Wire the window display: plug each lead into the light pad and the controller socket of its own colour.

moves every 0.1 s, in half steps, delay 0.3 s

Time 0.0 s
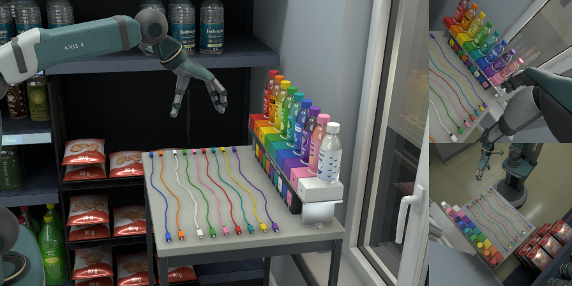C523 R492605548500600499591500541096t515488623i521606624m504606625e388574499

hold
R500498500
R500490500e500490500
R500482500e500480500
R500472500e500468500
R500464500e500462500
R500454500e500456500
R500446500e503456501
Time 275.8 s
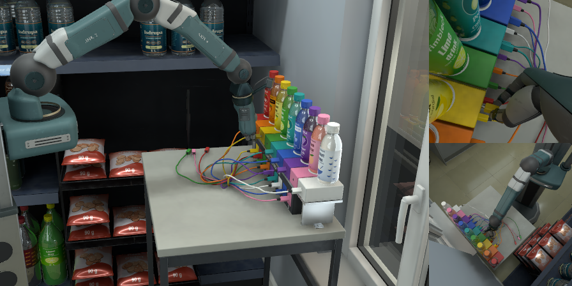C523 R534660644524574563492566426000t513536624i516557626m507545563e453551607

R517498508499508507500
R515496509498508505500t510533484m500500499
R515496509
Rt512531485
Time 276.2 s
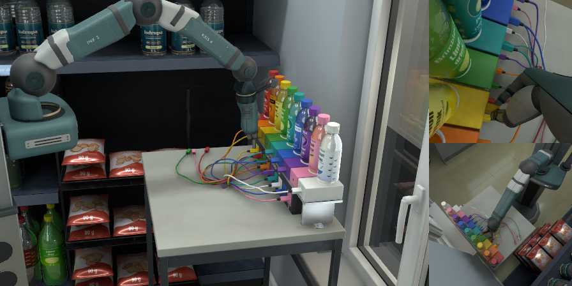C523 R536659645523576561485565425000t511537624i516557626m507545563e454555608

hold
hold
R505502502t507516495i503480493
R499504498501502497500t499500500i500499500
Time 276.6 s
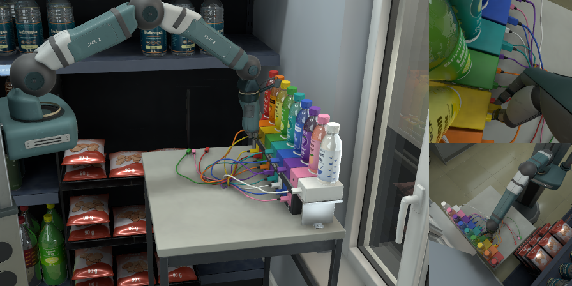C523 R536659645523577559480563425000t509538623i516558627m507545562e456557609

R498504496t500498500i500502500
R498500495t500496500i499504500
R489486485t503491500i499509499m500500502
R477470477t505491500i499509498m500499507
R457466482501490493500t506494500i500504498m500499505
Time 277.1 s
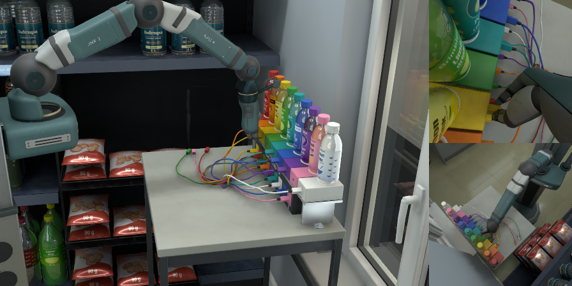C523 R536660645524577560480564426001t508536624i515560627m507545562e455556608

R439472496503478488500t504499500i500500499m500499508
R432482510503470483500i500498500
R438490519503466481500m500500505
R449498523501464482500i500498500
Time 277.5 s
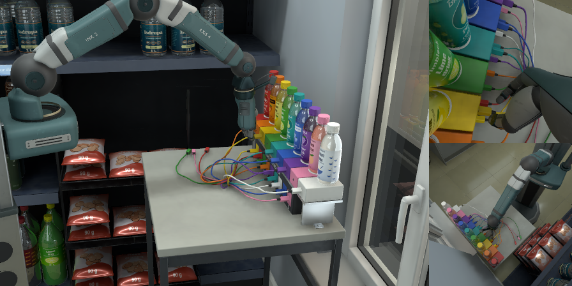C523 R532655641524576560483565426013t513527624i515567625m507544567e451548606

R459502525500464480500t500500501m500500502
R465506524500464480500
R470506526499464478500
R472506526499466478500
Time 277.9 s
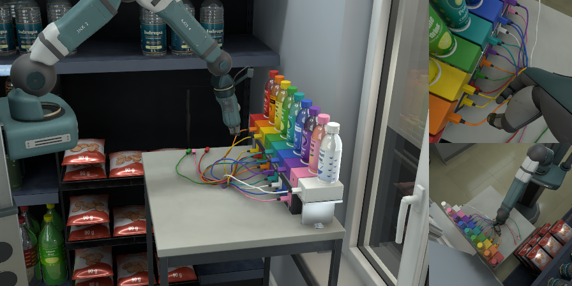C523 R519653645519572567508567426011t515528624i515566625m507543573e443537605

R475506527498466477500
R475508527498466477500
R475508527497466477500
R475508527497468477500
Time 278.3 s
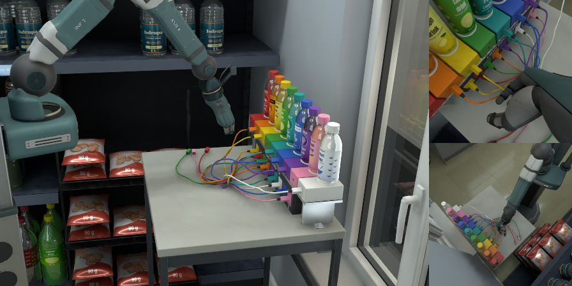C523 R513654650512570571536563431011t515528625i515565625m507543574e439534607

R475508528496468476500
R475510528496468476500
R477510528495468474500
R475512528495468474500
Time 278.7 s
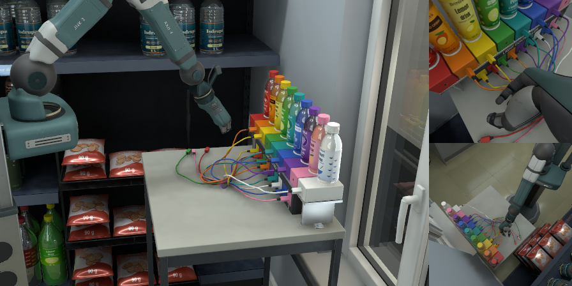C523 R507655655507570572561554442011t515528625i515565625m507543574e437534608

R475514528495470474500
R475518528495470474500
R475520527495472474500
R476524524494474476500
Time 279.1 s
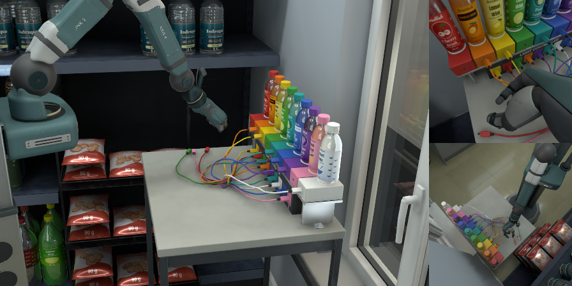C523 R502657661503571570582539457011t515528625i515565625m507543574e437535611

R477530523494476476500
R475550522495478478500
R475566522495480478500
R479566518496484482500
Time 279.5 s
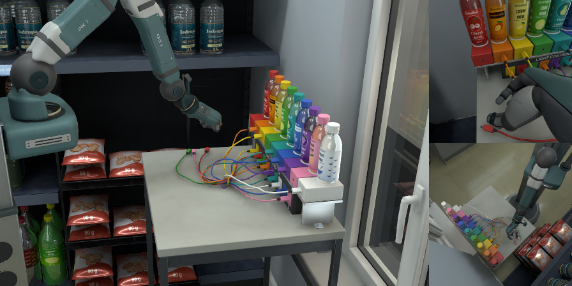C523 R498661666502574568594521474011t515528625i515565625m507543574e438538616

R484552514497488488500
R492528506499494494500
hold
R500500500
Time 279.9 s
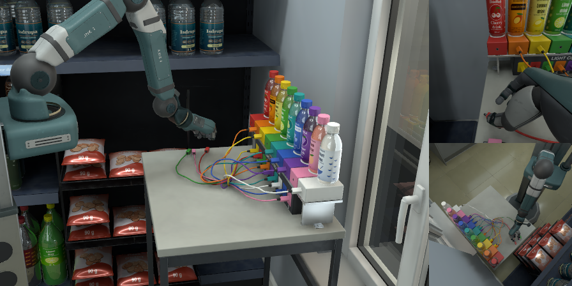C523 R493673670503576565599507488011t515528625i515565625m507543574e443549622

R500500500500500500500
R500502500
R509510500497498499500
R515520500494498501500
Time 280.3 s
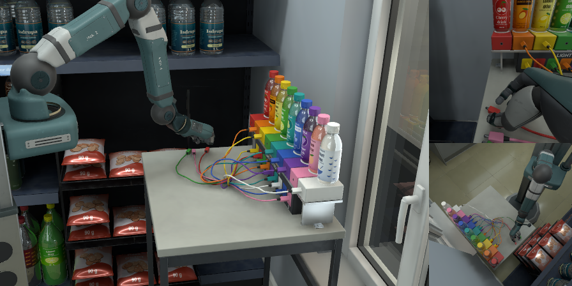C523 R492677670504576565599504490011t515528625i515565625m507543574e444552624

R515528500
R511526500496500502500
R506526499
R504520500
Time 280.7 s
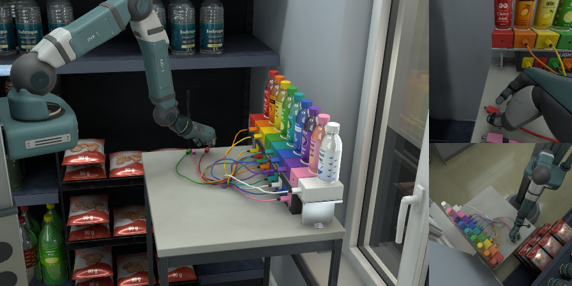C523 R494680671503578563600503491011t515528625i515565625m507543574e445554624

R502514499
hold
hold
Rt500506500i500496501
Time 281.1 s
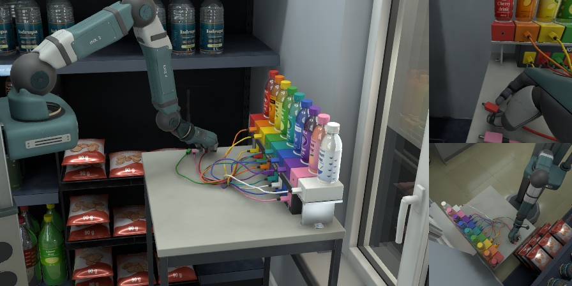C523 R495684671503578562600504491010t515528625i515565625m507543574e447558625

hold
Rt500506499i500495500
Rt500506499i501492499
Rt500505500i501492500
Rt501503499i501495498
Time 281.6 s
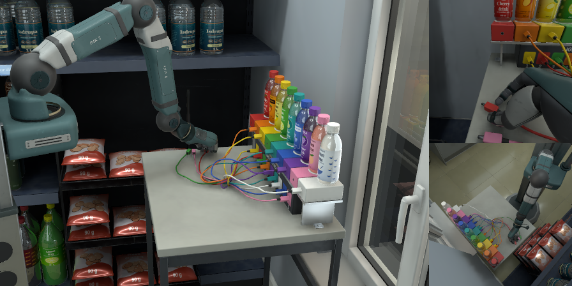C523 R495684670503578562600503491006t515532625i515563626m507543574e448559625

Rt502510496i502489495m500500498
Rt502518493i503483492m500500497
R498498501t502520492i503481492
R498476501503504503500i503482493m500500497
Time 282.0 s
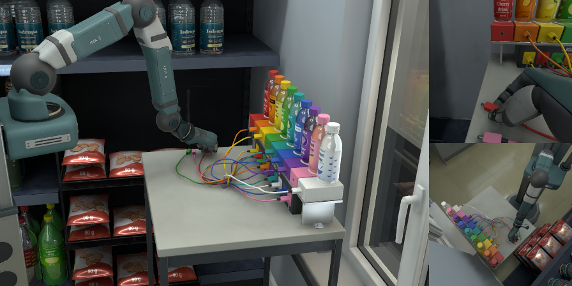C523 R495684670503578562600503491002t515534625i516559627m507543574e448559625

R500450500508510508500t502516494i502485494m500500497
R499424498511516515500t501509498i501490497m500500497
R498410496515520520500t501507498i500492497m500500497
R498416496517524523500t502508498i502491497m500500497
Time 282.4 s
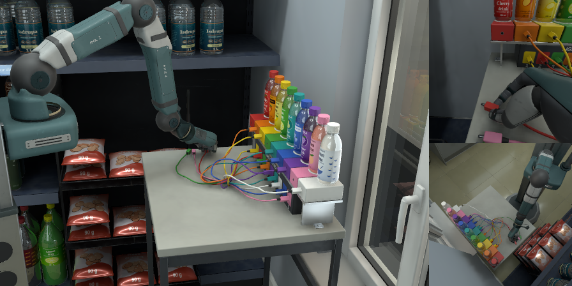C523 R495684670503578562600504491000t515536624i516558625m507543571e447558625

R497434497519526522500i502491497m500500497
R497450497519528522500t502508498m500500497
R496458495517528523500m500500497
R496464495517528523500m500501498
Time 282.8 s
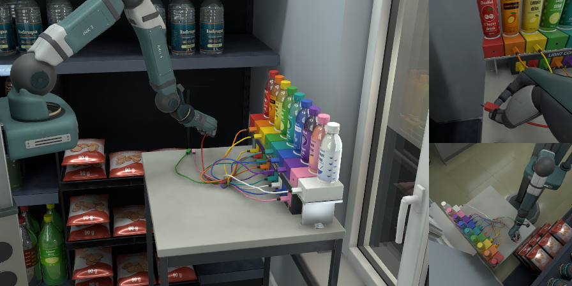C523 R495668670503573569597516480001t515535624i516558625m507543568e440543620

R494468496517528523500
R495472498517528523500
R495472498517528523500
R496474495516530521500
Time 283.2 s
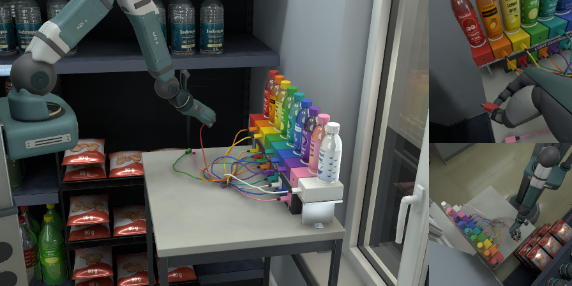C523 R494658670505564577587535465001t515535624i517559625m507544564e435536616

R497474497516530521500
R499478498516530521500
R502482499514530522500
R509486500514530522500
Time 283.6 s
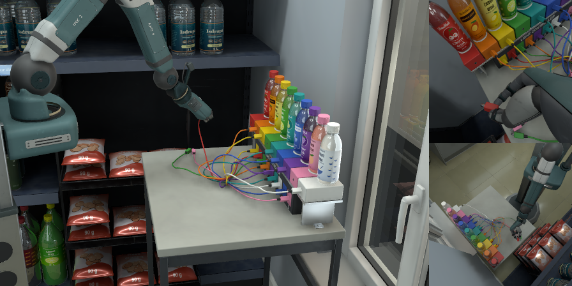C523 R493651669513554583569555453001t515535624i517559626m507544563e430531614

R516494502513532520500
R528506505513532520500
R540518506513532519500t503508497i500492497m500501499
R558534512512532517500
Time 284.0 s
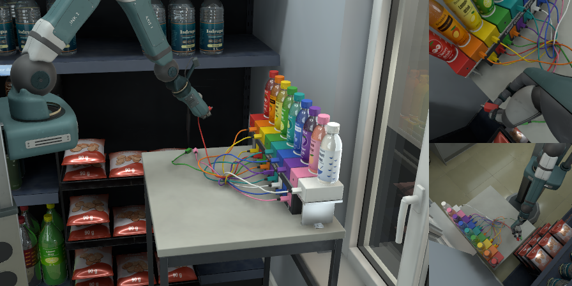C523 R494647669523548584549569447001t514535624i517559626m507544563e428528612

R569546513511532515500
R568546511507526512500
R559536509506518508500t503509498i502489497
R552524510504512505500t503511497i502487496
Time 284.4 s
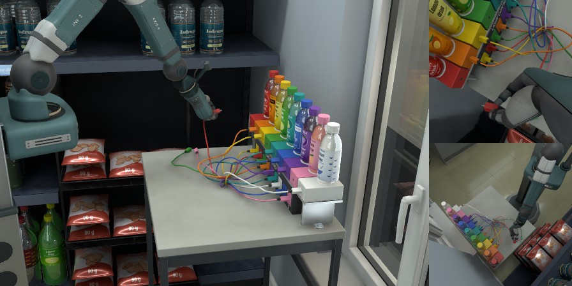C523 R501649670535545583529578445001t515536624i516559625m507545563e432533615

R552520508501508502500t502507498i501491497
R550516509500504500500
R542512506500504500500
R526506504t502508498
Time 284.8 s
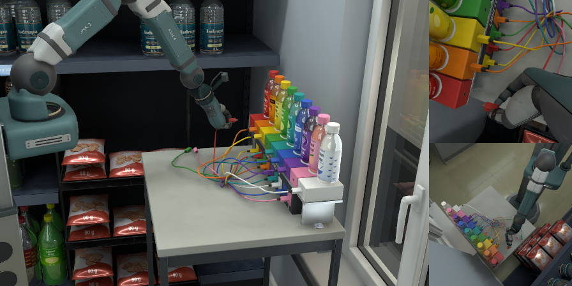C523 R515658673545543578513583446001t516536624i516559626m507545563e440542619

hold
hold
hold
hold
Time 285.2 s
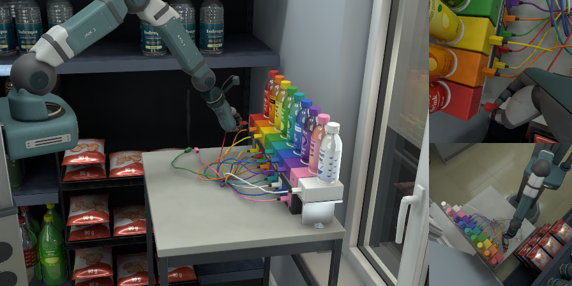C523 R524661674547544577511583446002t516535624i516559625m507545562e444548620

R502500499505504498500
R504502500513512494500
R507504501515514494500
R510504502
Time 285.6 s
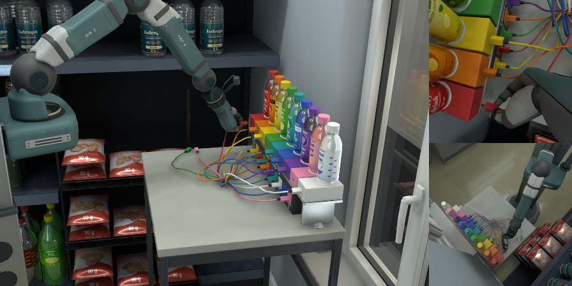C523 R524661674547543577511583446002t516535624i516559625m507545562e444548620

R510502502
R510500502500502500500
R509498500t500507498
hold
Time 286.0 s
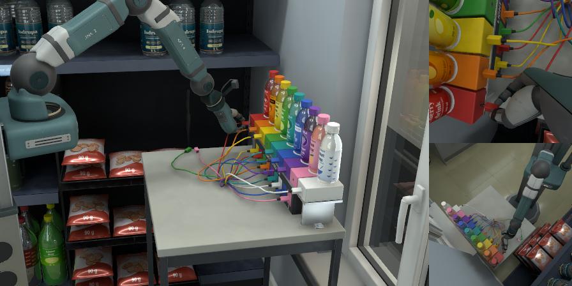C523 R526661675554536576511587452002t516535624i516559625m507545562e445549620

Rt501510497i502489497
Rt501511496i502487495
Rt502513496i503485495
R502500504503502501500t503521492i504478491m500500501
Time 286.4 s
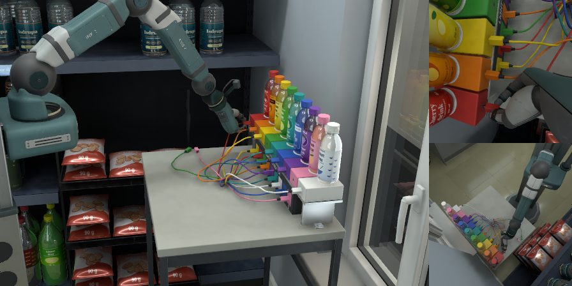C523 R527661675554536576510587452001t515535624i516559625m507545562e445550620

R502500505506510504500t504530486i506469484
R502498505507512506500t504531485
R504496505503508507500i505468483
R507496506501506506500m500500499
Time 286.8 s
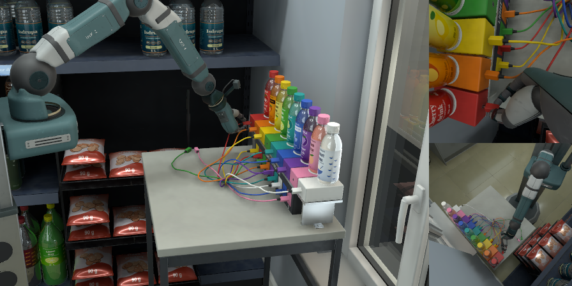C523 R527661675555535576509588453000t515536624i517558625m507545563e445550620

R511494506499504507500i506468483
R515494509499504507500
R517492508498506510500
R517492510498506510500
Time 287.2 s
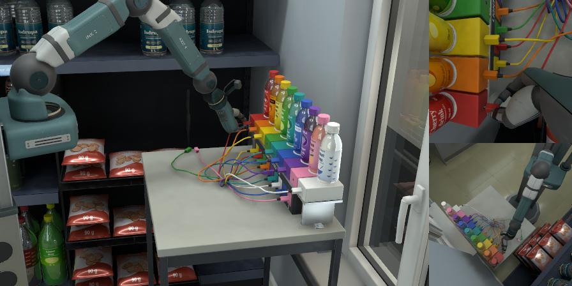C523 R527661675558537573501589454000t514538623i517558625m507545563e445550620

R517492510498504510500
R517492510498504505500
hold
Rt508527488
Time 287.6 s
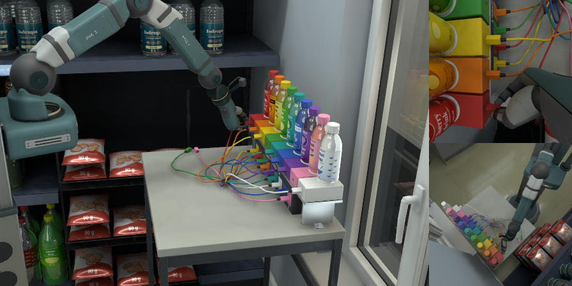C523 R529660676557542570493588452000t512538623i516559625m507545562e446551621

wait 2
R506502504t505515494i504480492
R498506501t500501499i500498499
R498506501t500498500i500502500
R498502496500500500500t499497500i498504500
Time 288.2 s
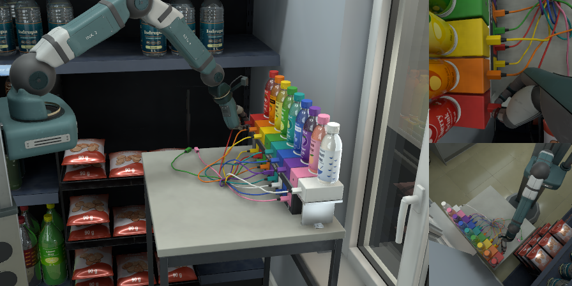C523 R529660676557545569490587452000t511540622i515560626m507545562e446551621

R486494484t500495500i499505500m500500502
R473484473497498499500t502493501m500499505
R458478470496488495500t504493501i500502500m500497506
R453480477491478491500t503496501m499499504
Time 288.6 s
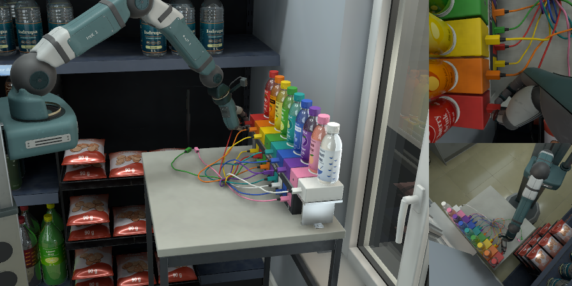C523 R529660676557544569491587452003t511536623i516562626m507545562e446551621

R452484486488470488500i500499500m499500502
R455488492485466487500m500500502
R461494495485464487500m500500502
R469496499485464487500t501500500m500500502
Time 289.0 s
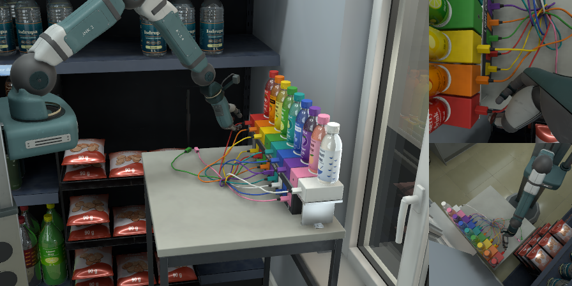C523 R523657671555544571496586450010t514529624i515566626m507543567e442544618

R474500501485464485500m500500502
R477500502485466485500m500500502
R478500499485466485500m500500502
R480500500485466485500m500500502
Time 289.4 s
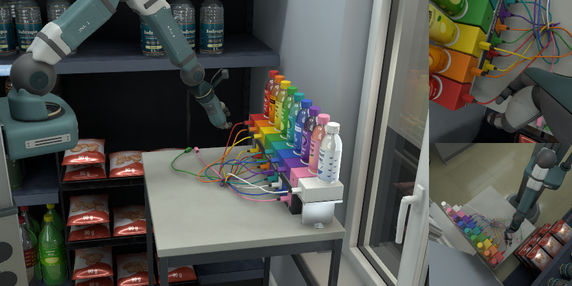C523 R514655669541547578517581443010t514529624i515565626m507543569e438539616

R480502500485466485500m500500502
R481502502485466485500m500500502
R481502502485466485500
R482502504484466483500
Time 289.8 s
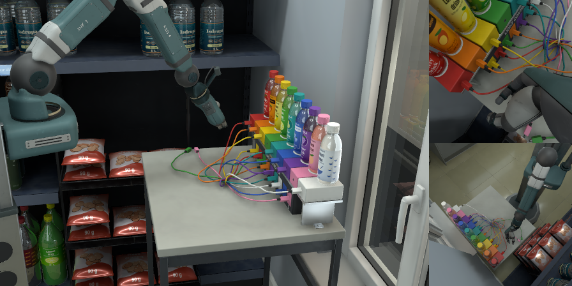C523 R508655669525553581542570442010t515529624i515565626m507543572e437537615

R482502504484466483500
R482502504482466484500
R482502504482466484500
R482502504482466484500
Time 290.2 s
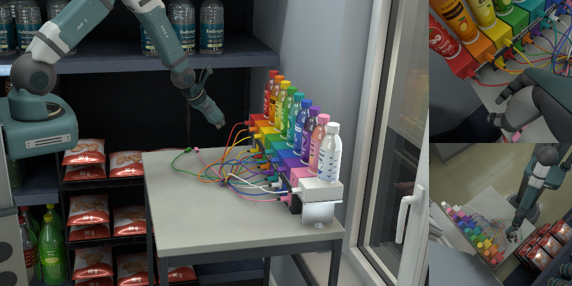C523 R503656670512560579563557447010t515529624i515565626m507543574e436536615

R482504504484466483500
R482504504484468483500
R482506504484468483500
R482506504482466484500
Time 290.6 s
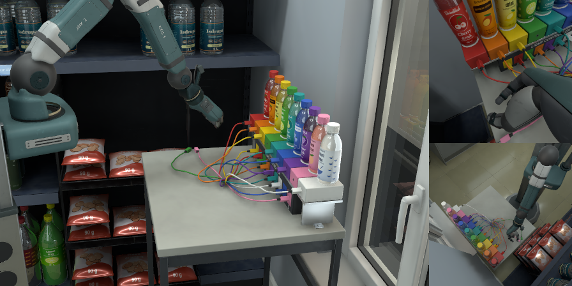C523 R499657670500569573580543459010t515529624i515565626m507543574e435536615

R480510504482468484500
R480512504485468485500
R482514504485470485500
R482516504485472485500
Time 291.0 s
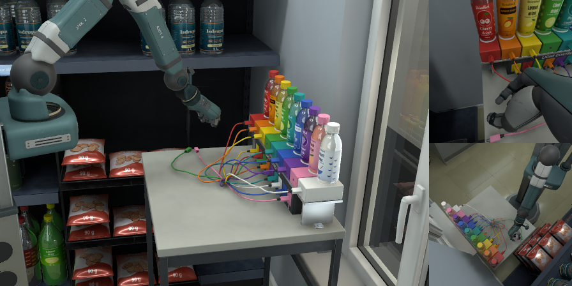C523 R496658670493577563592529475010t515529624i515565626m507543574e435536616

R482522504487474486500
R482530504487474486500
R482544504487474486500
R482558504487474486500
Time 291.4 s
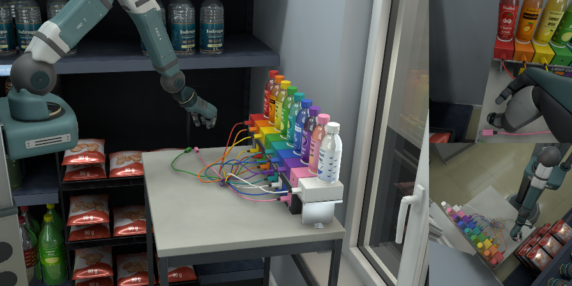C523 R492662670489585552598516493010t515529624i515565626m507543574e435536617

R484556503489478490500
R488544503492484492500
R494522501496492495500
R497508499
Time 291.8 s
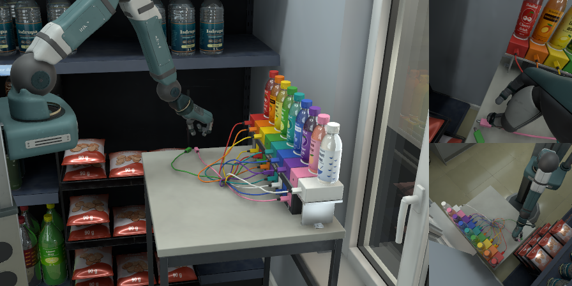C523 R488670671490590542599507510010t515529624i515565626m507543574e437542621

R500500500
hold
R500502500
R502518499502502499500
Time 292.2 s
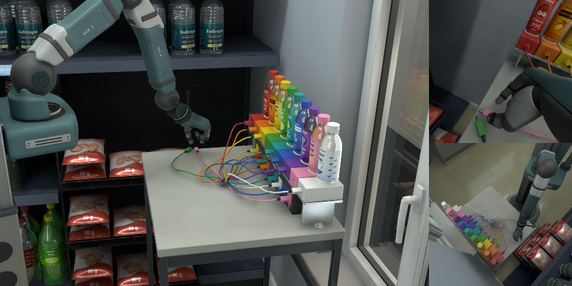C523 R486676671490592537598503518010t515529624i515565626m507543574e439546624

R504534498504504500500
R504540498503504501500
R501536497
R499520498
hold
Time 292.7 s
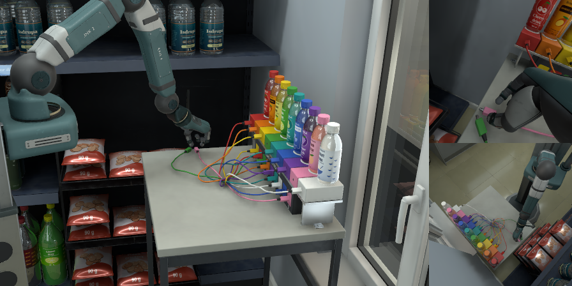C523 R487680671491592538599503516010t515529624i515565626m507543574e441549625

hold
Rt500504501i500494500
hold
Rt500504500i500494500
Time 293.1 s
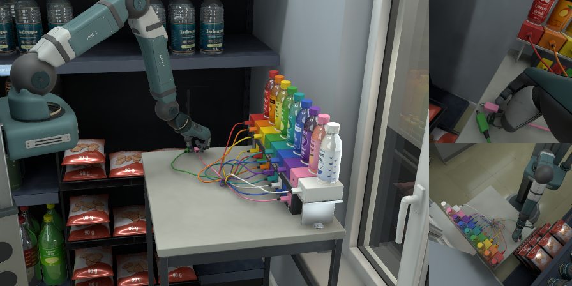C523 R487684671491592539599503516010t515529624i515564626m507543574e443552626

Rt500506500i501493500
Rt500506500i501493500
Rt500501499i501496499
Rt501508497i502491496m500501499
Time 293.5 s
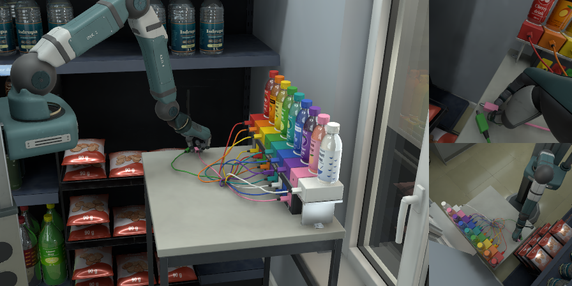C523 R487684671491592539599503516004t515532625i516560626m507543574e443552626

Rt502515494i503484493m500500497
Rt502521492i503480491
Rt501517494i502484493m500500497
R501490497501502502500t501514495i502486494m500500497
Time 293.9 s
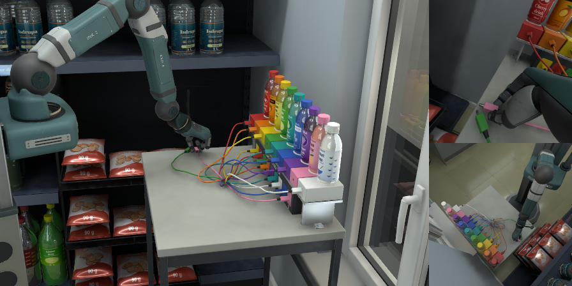C523 R487684670491592539599503516002t515533624i516557626m507543573e443552626

R502468490502506504500t501512496i502488495m500500497
R506438478503512507500t501508498i501491498m500500497
R509416465503518512500m500500497
R513412450504524514500t501509498i502490497m500500497
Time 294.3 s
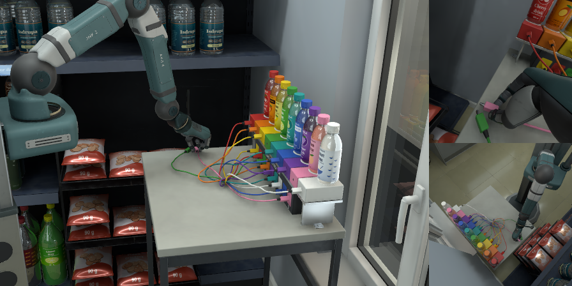C523 R487683670490591539599504515001t515534624i516557625m507544569e443552626

R518424431505530515500t501512496i502488495m500500497
R520440417505534515500t501514495i502486494m500500497
R524452411506536515500t502516494i503485494m500501498
R525462408506538515500t502518494i503483493m500501498
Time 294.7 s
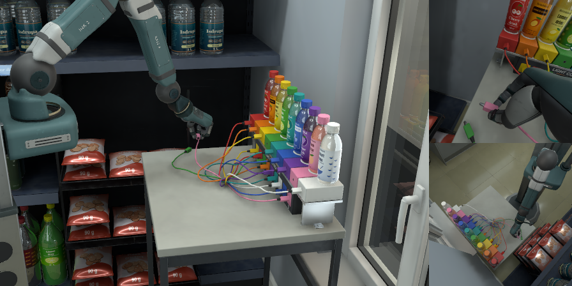C523 R489667662489590543599511501002t515534624i516557626m507544566e438539618

R526468410506538515500t502519493i504481492
R525472408506536513500i503481492
R525474408506536513500
R524476406506536513500i497481491
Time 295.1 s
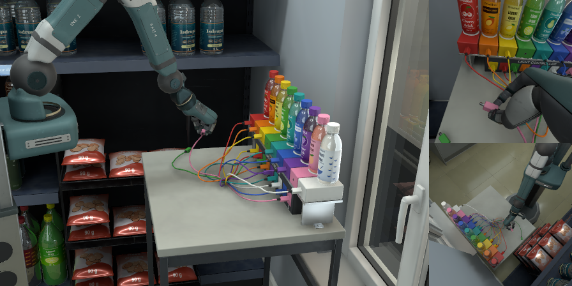C523 R493657645492586550594522476001t516534624i516557625m507545563e433530606

R525476408505538511500
R525478408505538511500t506518494
R527478407507538510500
R529482406507538510500i503482492
